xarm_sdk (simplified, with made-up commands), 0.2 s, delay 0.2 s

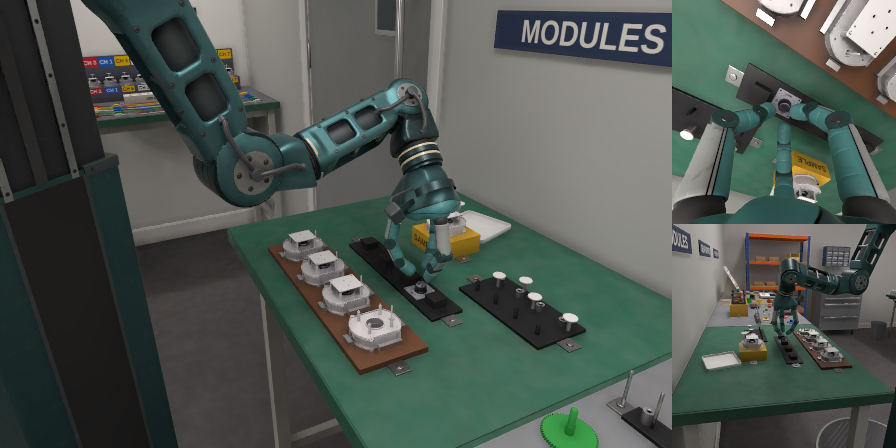R 337 287 51, 2 -2 -100, -76 65 -2, 20, tips 0 -20 153, 15 9 152, -15 8 152. Base. Camera 503 -364 429, -39 82 -42, 91 42 -2
arm.set_servo_cartesian([336.6, 286.9, 51.3, -178.7, 0.0, -130.2])
arm.set_gripper_position(113)
arm.move_thumb(0.0, -20.2, 153.1)
arm.move_index(14.9, 8.6, 152.0)
arm.move_middle(-14.7, 8.5, 151.8)
base.move(0.0, 0.0, 0.0)

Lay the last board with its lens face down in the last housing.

arm.set_servo_cartesian([336.8, 287.4, 48.8, -179.7, 0.1, -130.1])
arm.set_gripper_position(115)
arm.move_thumb(0.0, -18.3, 152.5)
arm.move_index(15.8, 8.8, 152.3)
arm.move_middle(-15.5, 8.7, 152.1)
base.move(0.2, 0.0, 0.0)
